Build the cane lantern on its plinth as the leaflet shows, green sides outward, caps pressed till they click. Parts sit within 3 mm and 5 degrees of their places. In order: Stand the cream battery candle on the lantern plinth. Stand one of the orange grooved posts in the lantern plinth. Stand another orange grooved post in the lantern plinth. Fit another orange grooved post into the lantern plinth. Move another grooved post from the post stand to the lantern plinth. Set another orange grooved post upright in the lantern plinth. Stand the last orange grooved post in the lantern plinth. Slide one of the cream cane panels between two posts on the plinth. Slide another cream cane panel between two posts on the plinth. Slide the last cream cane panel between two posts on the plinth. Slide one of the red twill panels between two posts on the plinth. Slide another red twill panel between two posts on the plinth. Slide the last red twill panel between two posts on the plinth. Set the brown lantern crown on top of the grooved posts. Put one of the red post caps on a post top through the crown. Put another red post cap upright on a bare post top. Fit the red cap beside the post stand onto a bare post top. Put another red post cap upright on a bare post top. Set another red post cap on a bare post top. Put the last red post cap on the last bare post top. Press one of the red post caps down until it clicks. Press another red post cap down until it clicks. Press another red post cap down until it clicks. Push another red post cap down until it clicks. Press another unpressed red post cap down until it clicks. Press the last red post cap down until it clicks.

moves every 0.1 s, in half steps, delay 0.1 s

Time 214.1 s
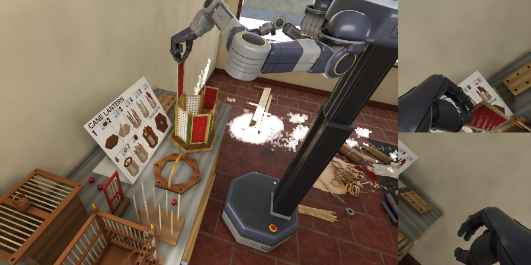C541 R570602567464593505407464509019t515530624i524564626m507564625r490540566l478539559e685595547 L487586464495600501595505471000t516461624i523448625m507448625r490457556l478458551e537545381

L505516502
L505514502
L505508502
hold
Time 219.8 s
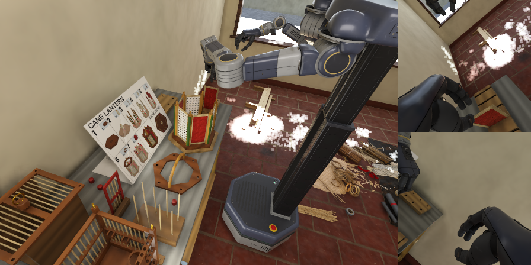C541 R570602568464593505407464510019t515530624i524564626m507564625r490540566l478539559e685595547 L529629513500600500471500404014t515468624i524439625m506439625r490460566l478461559e534570415

hold
hold
hold
hold
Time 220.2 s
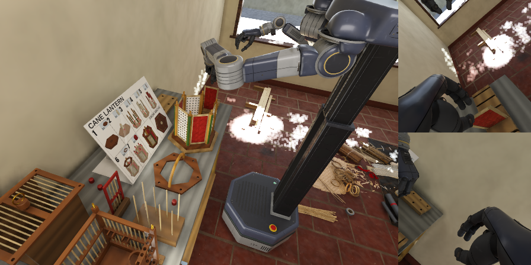C541 R570602567464593505407464509019t515530624i524564626m507564625r490540566l478539559e685595547 L529630513500600501470501404014t515468624i524439625m506439625r490460566l478461559e535571415

hold
hold
L503502501
hold
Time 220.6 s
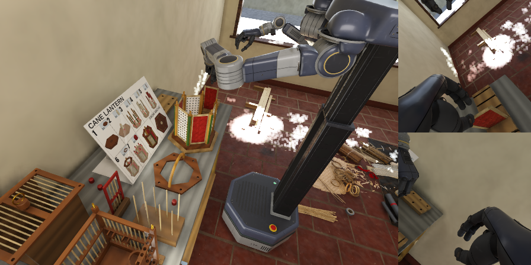C541 R569602568464593505407464509019t515530624i524564626m507564625r490540566l478539559e685595547 L529631513500600500471501404014t515468624i524439625m506439625r490460566l478461559e535571415

L504500500
L504500500
hold
L504510500
L505528502
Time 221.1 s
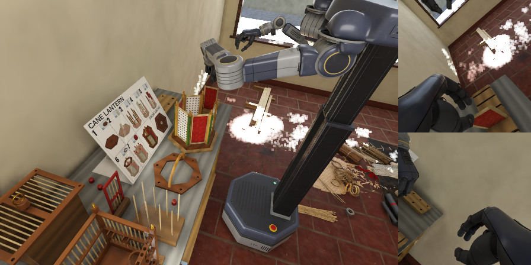C541 R570602567464593505407464509019t515530624i524564626m507564625r490540566l478539559e685595547 L529631513500600501471501404014t515468624i524439625m506439625r490460566l478461559e535572415

L505540502t500496500i500504500m500505500
L504542500
L504536500t500496500i500505500m500505500
L505528502t500496500i500505500m500505500e506516499
